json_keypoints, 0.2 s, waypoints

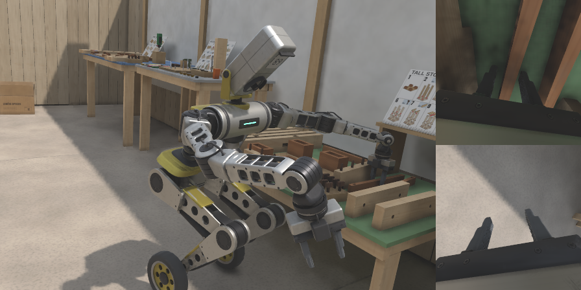R 623 -361 163, 21 35 -91, 65 65 40, 59. L 383 676 26, 0 0 -100, 96 -27 0, 40. Base. Camera 920 -1085 595, -64 73 -26, 73 67 8
{"right": {"points": [597.3, -402.4, 272.3, 596.8, -386.3, 147.1, 648.2, -335.1, 178.3]}, "left": {"points": [382.8, 676.7, 146.1, 411.5, 668.4, 26.1, 353.9, 684.5, 26.2]}, "base": [0.0, 0.0, 0.000]}

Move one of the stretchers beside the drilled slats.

{"right": {"points": [597.1, -401.7, 271.8, 596.7, -385.6, 146.5, 648.0, -334.4, 177.8]}, "left": {"points": [382.9, 677.3, 143.9, 411.7, 668.7, 24.0, 354.2, 685.3, 23.9]}, "base": [-0.6, 0.1, 0.000]}
